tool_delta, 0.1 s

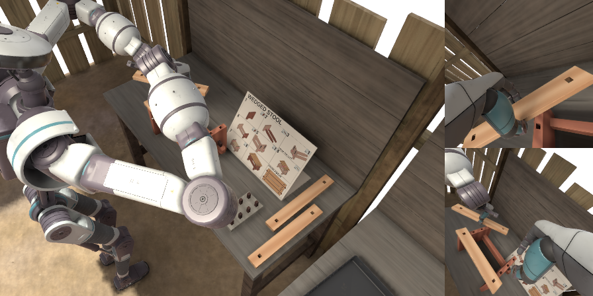R -158 844 901, 1 100 0, 46 0 89, 16, tips 21 32 153, 23 84 155, 8 54 93. L -251 1076 1231, 1 100 1, -32 1 -95, 47, tips 21 -25 153, 30 -92 154, 5 -93 154. Base. Camera 1323, 0 79 61, 100 0 0

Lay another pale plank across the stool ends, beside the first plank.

R500500500500500500500t500500500i500500500m500500500 L535540499499501518485t501480496i500514497m500507498 B500500500
